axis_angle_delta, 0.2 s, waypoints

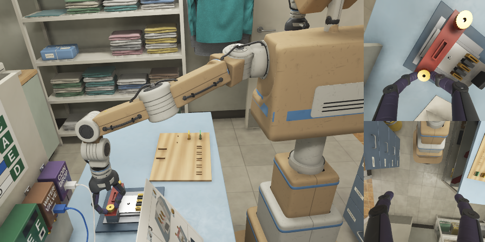R 343 -50 393, 0 0 -100, 0 100 0, 126, tips 0 -74 146, 0 74 147. L -125 729 78, 0 0 -100, 50 -87 0, 21, tips 0 18 145, 0 -19 147. Base. Camera -816 527 780, 86 -6 -50, -10 -99 -5

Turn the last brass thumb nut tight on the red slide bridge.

right position: 0.0 0.0 0.0; rotation: 0.75 -0.66 0.00 0.1
left position: 0.1 0.0 0.0; rotation: 0.00 -0.01 -1.00 25.3; gripper: 0.4; thumb: 0.0 -1.4 -0.6; index: 0.0 2.5 -1.1
base: 0.0 0.0 -0.1
